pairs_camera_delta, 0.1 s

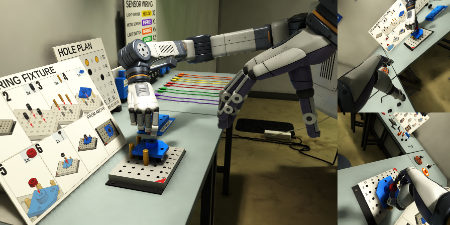R -47 57 835, 4 93 35, 25 33 -91, 11, tips 17 27 106, 18 63 108, 6 44 67, -10 42 60, -22 41 54. L 144 15 447, 0 94 33, 91 14 -40, 96, tips 15 12 123, 21 -106 124, 4 -106 125, -13 -107 122, -28 -104 102. Base. Camera 415, -1 -94 -33

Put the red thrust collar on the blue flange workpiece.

R: position x=+0 y=+12 z=+0 rotation rx=-0.1 ry=+1.2 rz=+0.5 grip=-11 thumb thumb_x=+0 thumb_y=+2 thumb_z=-1 index index_x=+1 index_y=-4 index_z=-1 middle middle_x=+0 middle_y=+0 middle_z=-1 ring ring_x=+0 ring_y=+1 ring_z=-2 little little_x=+0 little_y=+0 little_z=-1 | L: position x=+0 y=+0 z=+0
